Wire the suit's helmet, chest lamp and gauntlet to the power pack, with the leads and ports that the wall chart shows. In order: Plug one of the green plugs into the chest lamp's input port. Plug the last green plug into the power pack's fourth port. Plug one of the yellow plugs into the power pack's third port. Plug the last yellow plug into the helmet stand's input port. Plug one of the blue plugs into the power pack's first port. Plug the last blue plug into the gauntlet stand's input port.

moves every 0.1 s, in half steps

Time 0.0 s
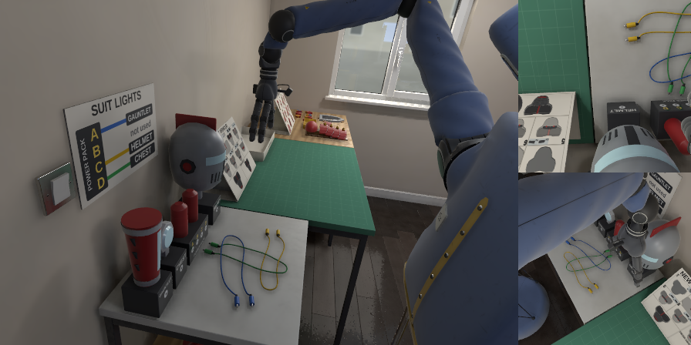C524 R513584527500600500471500404152t500408677i515590678m485590678e621471533

R503496497
B496502500
B487507500
B476514500
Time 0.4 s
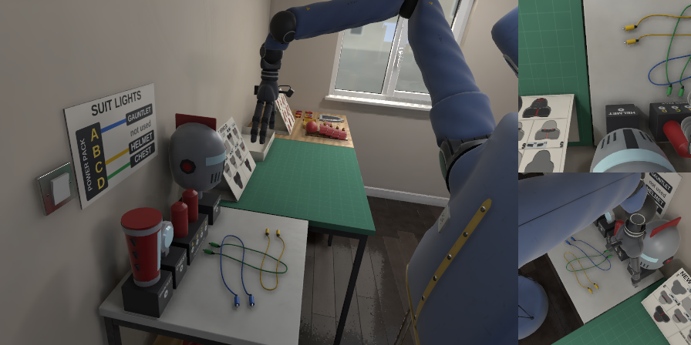C524 R515585525500600500471500404152t500408677i515590678m485590678e624471531

B464520500
B455525500
B449529500
B446530500
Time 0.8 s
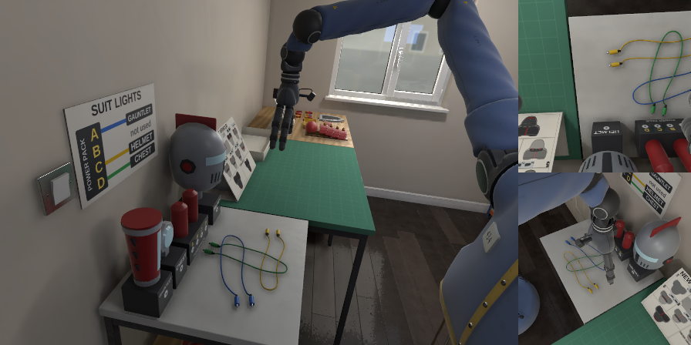C524 R532584508500600500471500404152t500408677i515590678m485590678e638470517

B446530500
B451527500
B459523500
B469518500
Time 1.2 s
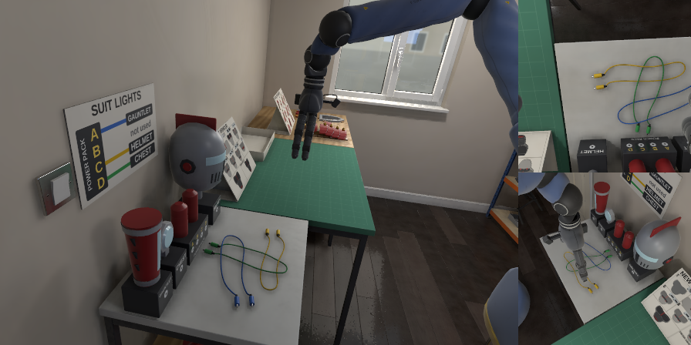C524 R546584492500600500471500404152t500408677i515590678m485590678e653471500

R497502500 B480511500
hold
hold
hold
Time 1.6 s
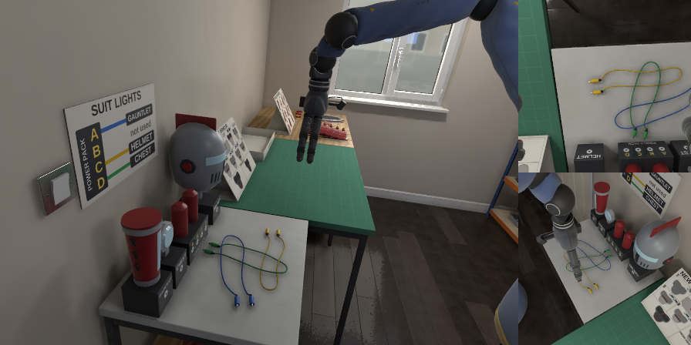C524 R548585491500600500471500404152t500408677i515590678m485590678e657471496

hold
hold
hold
hold
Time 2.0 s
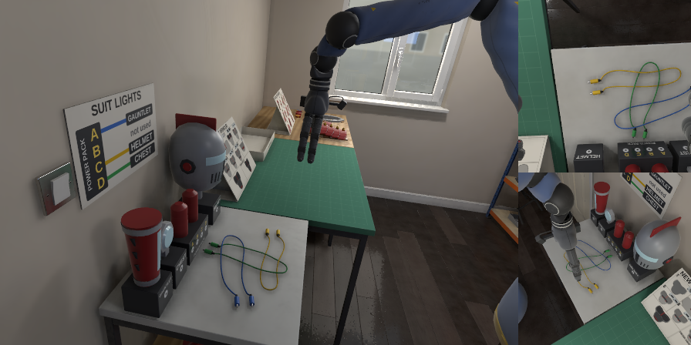C524 R549584490500600500471500404152t500408677i515590678m485590678e658471496

hold
R501498498
hold
hold
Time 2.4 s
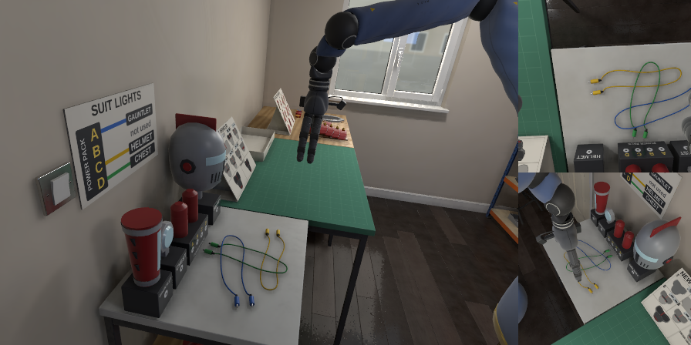C524 R549584490500600500471500404152t500408677i515590678m485590678e657471496

hold
hold
hold
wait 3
R486496492t500502500i500498500m500498500
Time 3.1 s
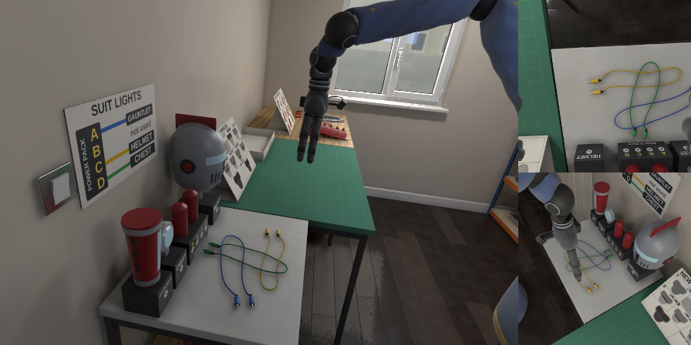C524 R549584490500600500471500404152t500408677i515590678m485590678e657471496

R468496485t500511500i500489500m500489500
R445498476t500512500i500488500m500488500e441518504
R430498472t500510499i500490499m500490499e428526506
R438500476t500508499i500490499m500490499e437516498
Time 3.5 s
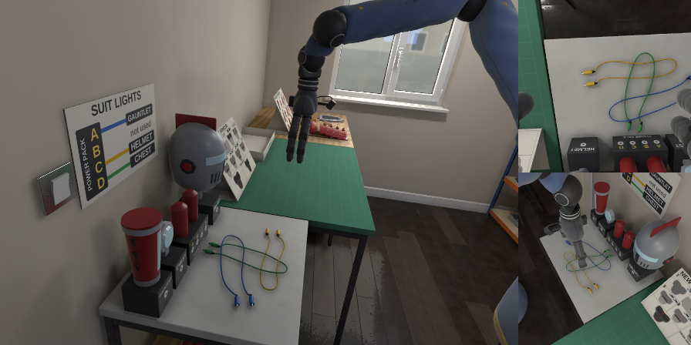C524 R538584486500600500471500404134t500421677i515577678m485577678e646472495

R458496482t500506500i500489500m500489500e458504492
R482494488t500506500i500488500m500488500
Rt500507500i500488500m500488500
Rt500507500i500488500m500488500
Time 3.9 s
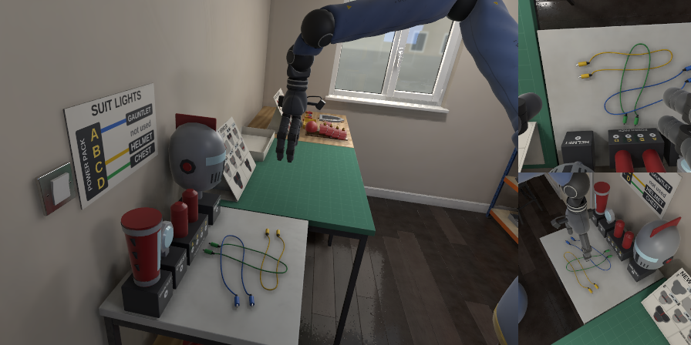C524 R532584484500600500471500404112t500429677i515563678m485563678e641472494

Rt500508500i500488500m500488500
Rt500508500i500488500m500488500
Rt500509500i500488496m500488496
R502496494t500509500i500488491m500488491
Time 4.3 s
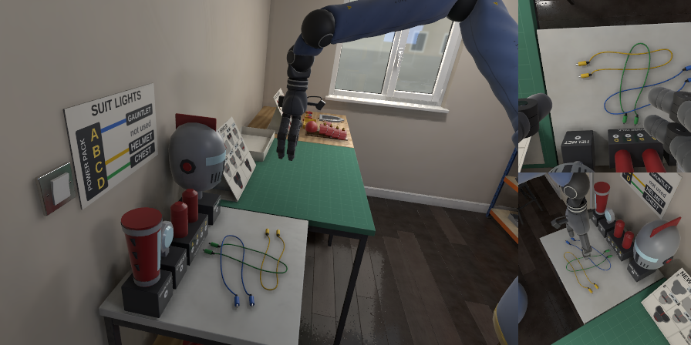C524 R532584484500600500471500404087t500439677i515548677m485548677e641472494

R503494493t500510500i500487484m500487484
Rt500509500i500488486m500488486
Rt500511494i500489491m500489491
Rt500512489i500490497m500490497
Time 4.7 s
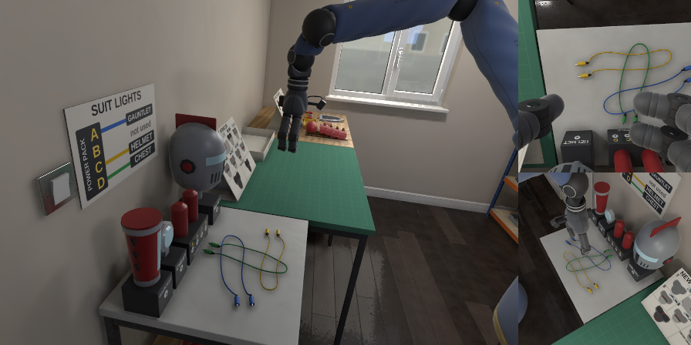C524 R532584484500600500471500404058t500451676i515532661m485532661e641472494

Rt500512485i500488499m500488499
Rt500512487i500490500m500490500
Rt500510492i500495500m500495500
Rt500507497i500497500m500497500
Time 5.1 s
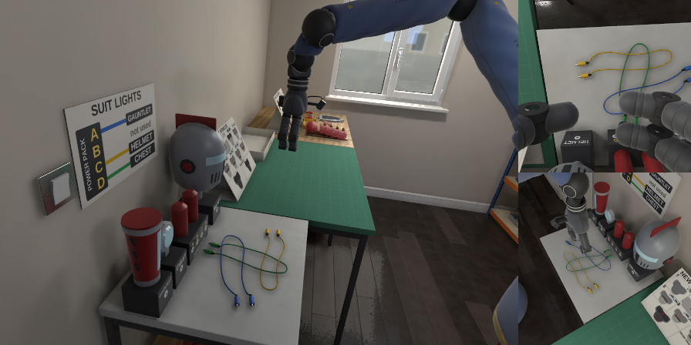C524 R532584484500600500471500404030t500467659i515520660m485520660e641472494

Rt500505500i500498500m500498500
Rt500505500
Rt500508500
R501496498
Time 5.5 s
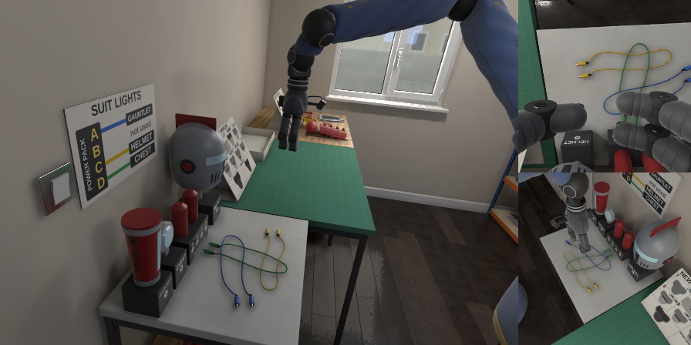C524 R532584484500600500471500404022t500474658i515519660m485519660e641472494

R503494500t500505500
R506494502t500501499i500498499m500498499
R507494503502502501500t500501500i500500501m500500501
R509494505500504503500t500501499i500499499m500499499
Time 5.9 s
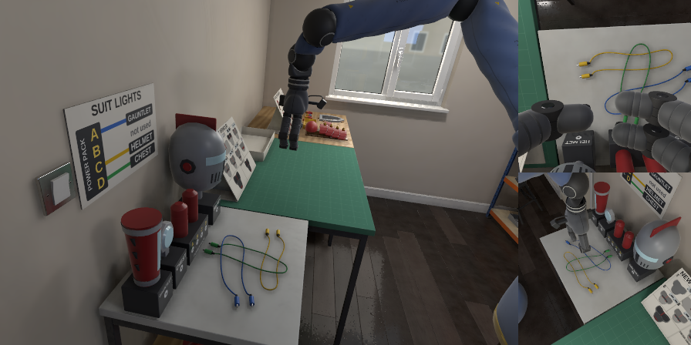C524 R533584485500600500470500404016t500479658i515518660m485518660e642472494

R511492506t500501500i500501500m500501500
R511490509499504502500
R511490509t500501501
R512490510500504503500
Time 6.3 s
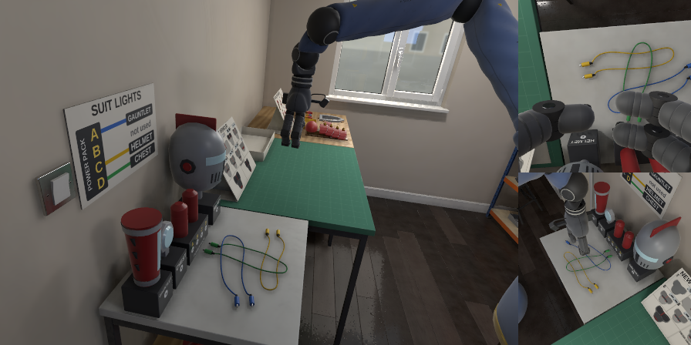C524 R535582487498600500468499405016t500480658i515518660m485518660e646473496

R516490513500506503500
R519490515500506503500
R520490516499506502500e522504508
R520488516499506502500e525502507
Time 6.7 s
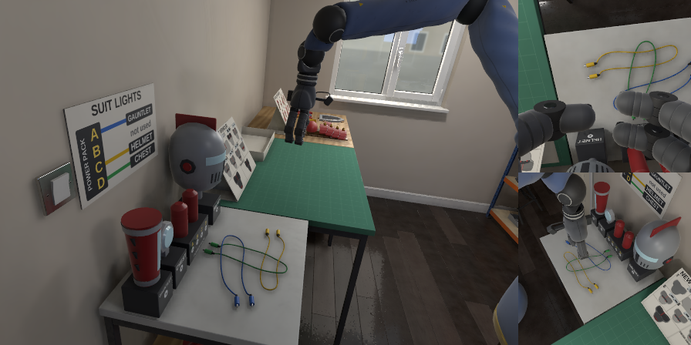C524 R538581491496600499464498407016t500480659i515518660m485518660e651473498

R520488516500506503500e527506511
R522490518499508504500e530510514
R525492520499508504500
R527490521497508503500
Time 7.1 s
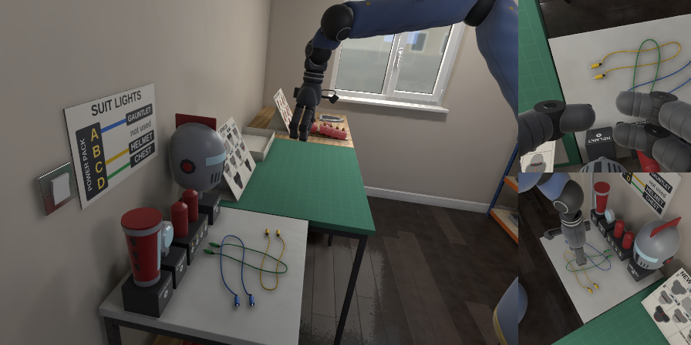C524 R543580495493600499459496409016t500480659i515518660m485518660e658475500

R527488521497508503500
R528490523499510504500
R528492523499510504500e539512516
R529492521496508505500e540514514
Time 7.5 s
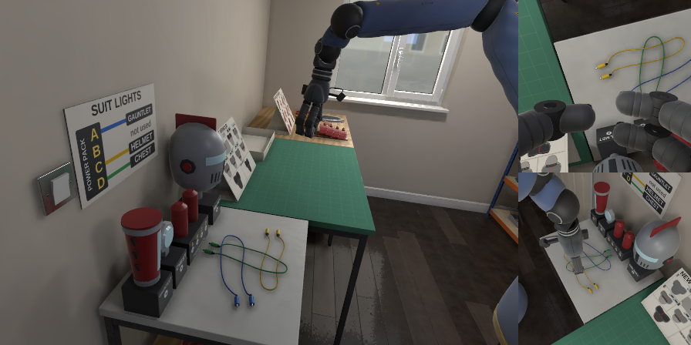C524 R548578501490599497453493412016t500480659i515518660m485518660e667477503

R531492519496508505500e542518515
R532496521496510505500e543524519
R532496521496510505500e542524518
R532498518496510505500e543526519
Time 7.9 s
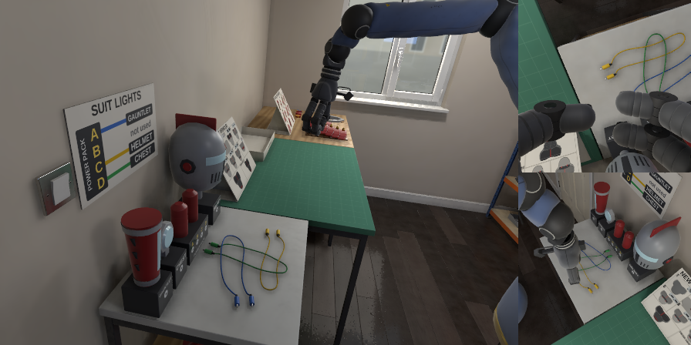C524 R554578505486599495448488415016t500480659i515518660m485518660e677481506

R532500518496510505500e543528519
R530500517496510505500e543530519
R532502515495510506500e543534519
R531506512493510505500e545538521
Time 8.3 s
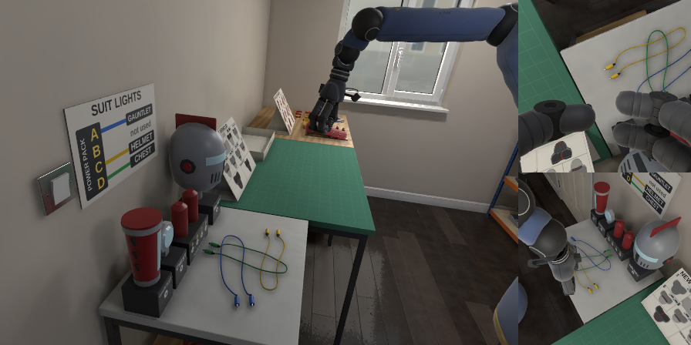C524 R561578510482598493442483420016t500480659i515518660m485518660e687487510

R531506512493510505500e543540519
R530508511493510505500e543542519
R528508507493510505500e542544521
R526512506493508505500e539548521
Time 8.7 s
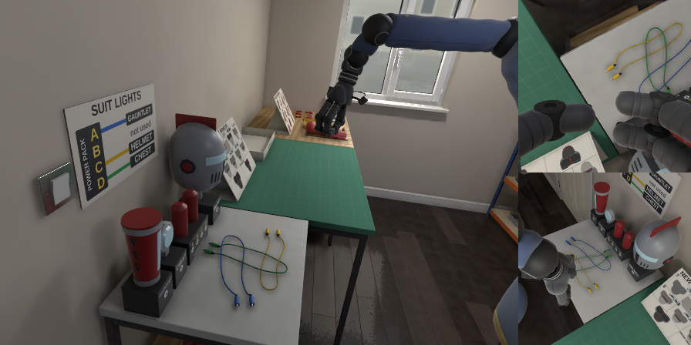C524 R566581512477597489438476425016t500480659i515518660m485518660e697495514

R525514504492508507500e539552521
R523516500491508505500e538554520
R521516499491508505500e533554519
R518518497491508505500e533558519
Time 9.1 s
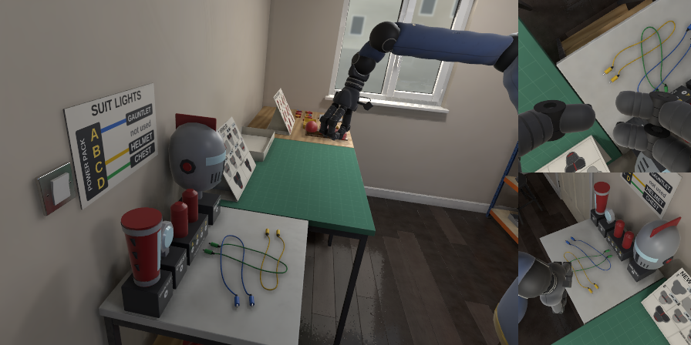C524 R571585513472595484435469431016t500480659i515518660m485519660e705506517

R515518491491508505500e531560519
R512522489491506505500e528562520
R510522488491506505500e523564519
R507524488491506505500e521566519
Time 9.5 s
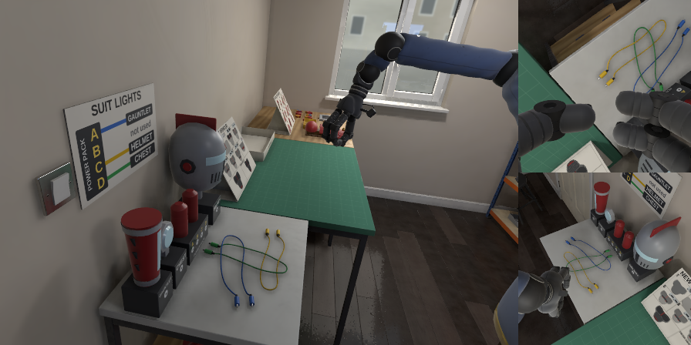C524 R573589512467592479433461437016t500480659i515519660m485519660e711518521

R504526485491506505500e516568518
R501528483491504505500e513564516
R499530482492504504500e510566516
R497532485492504504500
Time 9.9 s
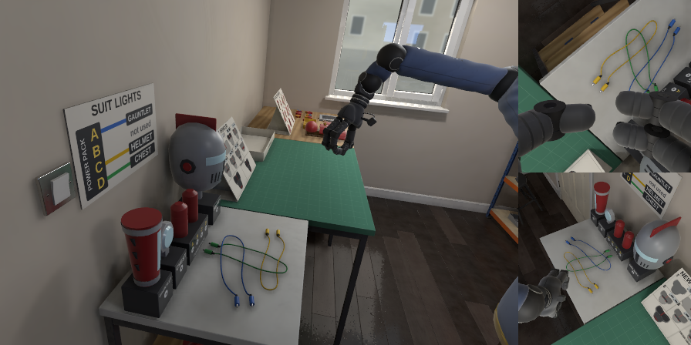C524 R574596509463589474432455442016t500480659i515518660m485519660e715531524

R494534485492504504500
R493538484493504502500e500558513
R493538484494504501500e496554512
R490540484496504502500e492554509
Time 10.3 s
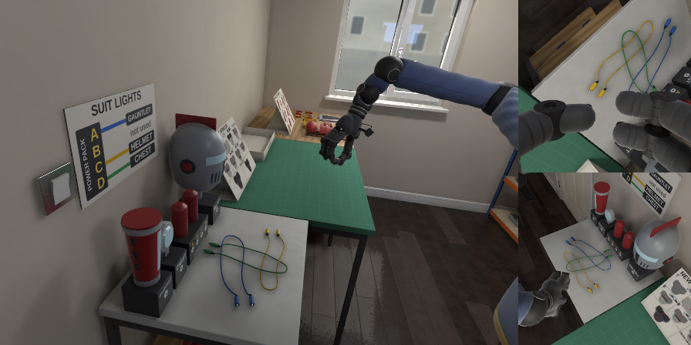C524 R572604506460587470431451447016t500480659i515518660m485519660e714543527

R487540484496504502500e495552509
R487542482496502502500e491550508
R483540479497502500500e490544510
R480540477497502500500e485540509
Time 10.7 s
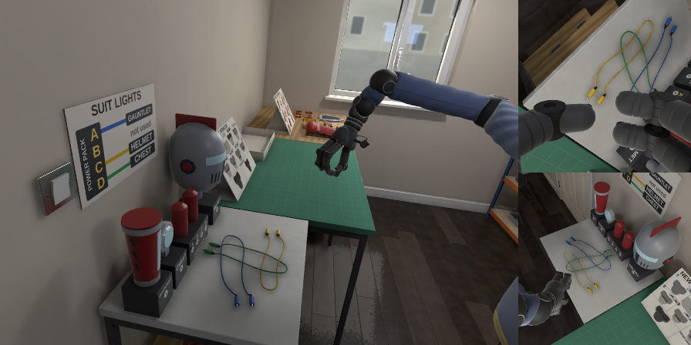C524 R569614503459586469431448450016t500480659i515519660m485519660e712555529

R480540474e481538508
R478538472497500500500e481534508
R478538470
R476536466
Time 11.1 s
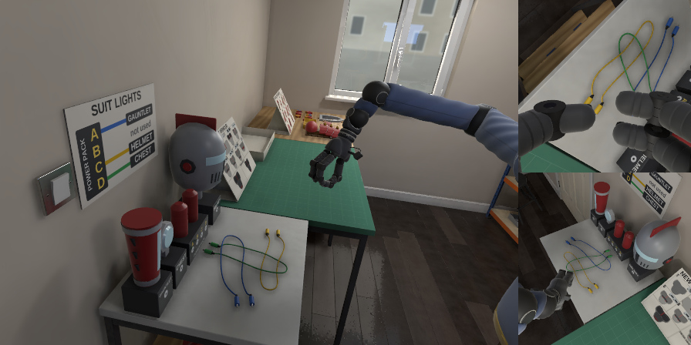C524 R564623498459585467430447451016t500480659i515519660m485519660e707564531

R475532464e475532508
R472532462500498500500e472526506
R470530461e468522508
R471528459500498500500e468524505
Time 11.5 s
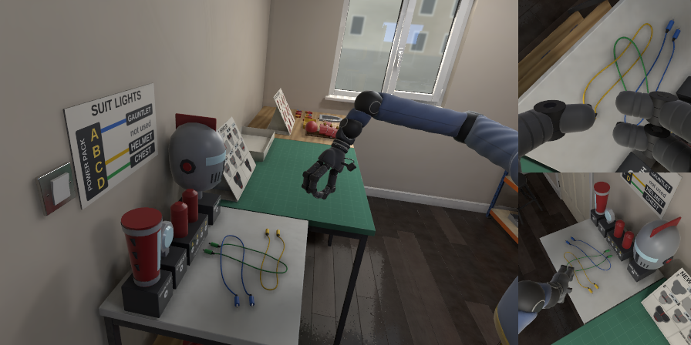C524 R558630491459585466431447451016t500480659i515519660m485519660e700570533

R471528456500496500500e465522505
R469526455502496501500e459518506
R469522455502496501500e461518504
R472520455503496500500e459518503
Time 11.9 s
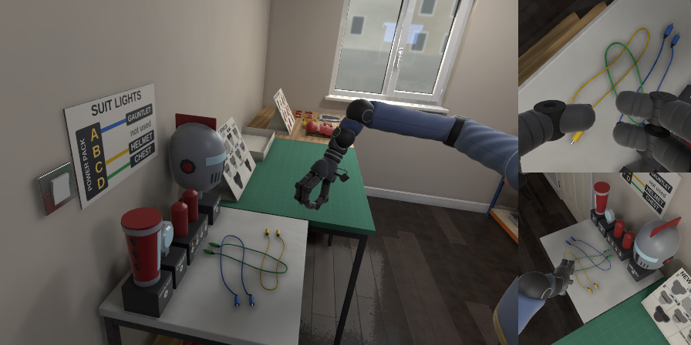C524 R551636482460585465432448448016t500480659i515519660m485519660e690575534

R472518455504496501500e456512503
R472516455504496501500e459506503
R472516455504494501500e455506502
R471512456504494501500e453506501
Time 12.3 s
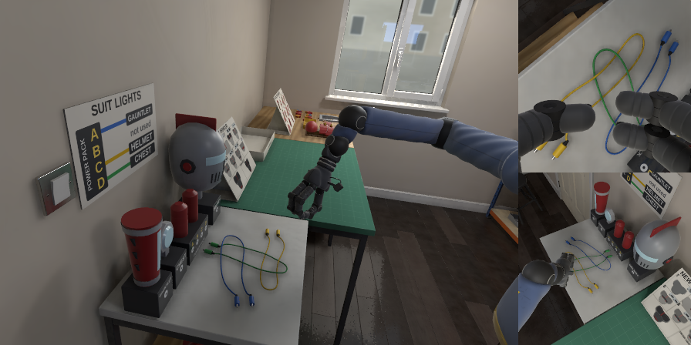C524 R545641473462586467434449445016t500480659i515519660m485519660e680578534

R474512456506496499500e453500501
R475512457507496501500e456498501
R477508458507494501500e454496499
R477506458507494501500e454490499
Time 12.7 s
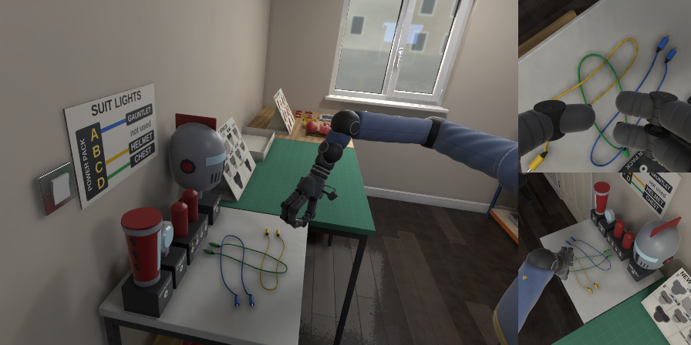C524 R539644465463588469436452440016t500480659i515519660m485519660e669578534

R479506460507494501500e456490498
R479506462509494502500e458490497
R480504464509496502500e457486496
R482504468510496500500e457484496
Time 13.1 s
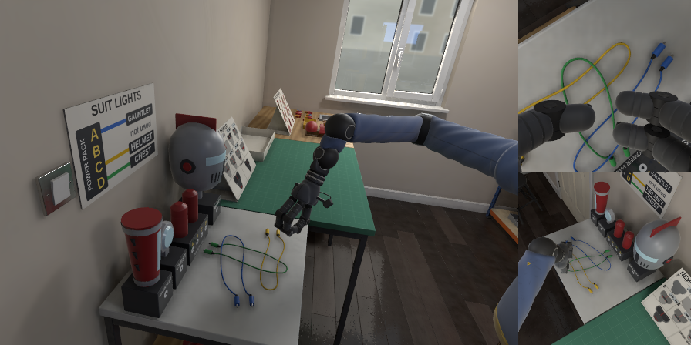C524 R535646457464589473439455435016t500480659i515519660m485519660e659575534

R484502469510494500500e461476497
R484502472510494500500e458476495
R486500473510496500500e461480494
R486498476510496500500
